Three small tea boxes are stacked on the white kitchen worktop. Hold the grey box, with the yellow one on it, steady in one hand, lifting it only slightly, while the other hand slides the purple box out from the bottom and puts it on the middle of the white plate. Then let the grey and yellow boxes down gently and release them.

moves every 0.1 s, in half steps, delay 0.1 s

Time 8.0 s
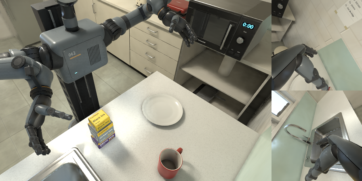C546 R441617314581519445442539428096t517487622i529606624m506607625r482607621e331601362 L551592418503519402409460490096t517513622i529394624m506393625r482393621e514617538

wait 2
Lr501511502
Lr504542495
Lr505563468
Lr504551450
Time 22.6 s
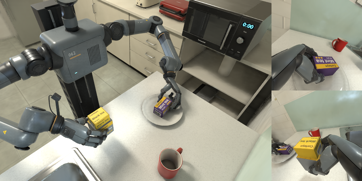C546 R465648339556563554569500428057t517508624i527581625m506581624r484581621e336624353 L539666384450557435421500561060t516492624i527415625m506415625r487458558e531628517

Lt500505500r500501506
hold
Lr500501503
R500504500 L504494507r500500502
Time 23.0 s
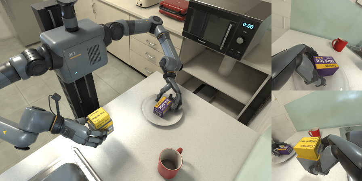C546 R465648339556563554569500428057t517508624i527581625m506581624r484581621e336624353 L539666384450557435421500561076t516500624i528407625m506407625r487459565e531628517

R500514500 L512484516
R500524500 L521472528
R500530500 L528460538
R499532502 L526454549500496500500
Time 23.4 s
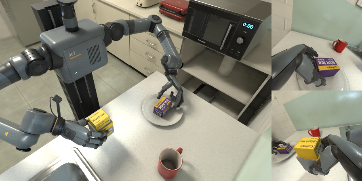C546 R465652339556563554569500428057t517508624i527581625m506581624r484581621e336626353 L543661388450557435421500561076t516500624i528407625m506407625r487459567e528625521

R499532502 L520450555500490500500e466458547
R498530500t500516499i500491499r500497499 L509448555500488500500e460468549
R500526500 L503452555500488500500e457490550
R500524500 L501454553500488500500e454506548
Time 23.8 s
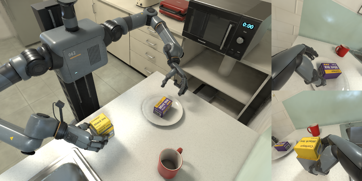C546 R465658339556563554569500428057t517508624i527581625m506581624r484581621e336629354 L546652398454557432417500556076t516499624i528407625m506407625r487459567e522619529

R500520500 L501460547500490500500e460514541
R500514500 L501468537500494500500e470514530
R500510500 L499480521
R500510500
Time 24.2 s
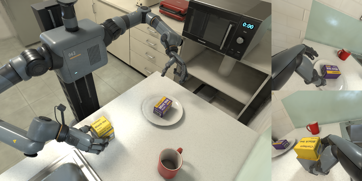C546 R465663339556563554569500428057t516508624i527580625m506581624r484581621e336632354 L547642409460557428413501549076t516499624i528407625m506407625r487459567e513621538

hold
L502500500
R500502500
hold
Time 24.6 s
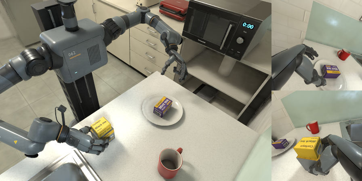C546 R465664339556563554569500428057t516508624i527580625m506581624r484581621e336632354 L547642409459557429413500550076t516499624i528407625m506407625r487459567e513621538

Rt501515499i500492499m500496500
Rt500507500i500497500m500498500r500499500 L500500500
Rt500499500i500501500m500501500r500501500
Ri500501500
R500502500t500499500i500502500m500502500r500502500
R500502500t500498500i500502500m500502500r500503500
Rt500497500i500504500m500504500r500504500
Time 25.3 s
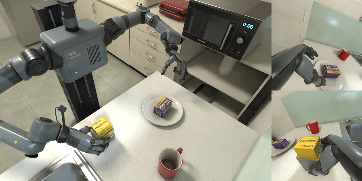C546 R465664339556563554569500428061t516505624i527583625m506583625r484582621e336632354 L547642410459557429413500550076t516499624i528407625m506407625r487459567e513621539

Rt500491500i501511500m500511500r499511500
Rt500489500i501514500m500514500r499513500
Rt500493500r499511500
Rt500499500
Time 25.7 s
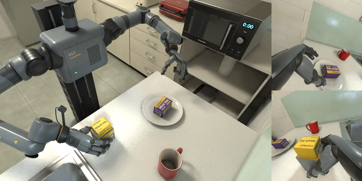C546 R465664339556563554569500428086t516494624i528597625m506597625r483596621e336632354 L547642410459557429413500550076t516499624i528407625m506407625r487459567e513621539

Rt501502500
hold
R492494494
R484488483
R471480474e490522517
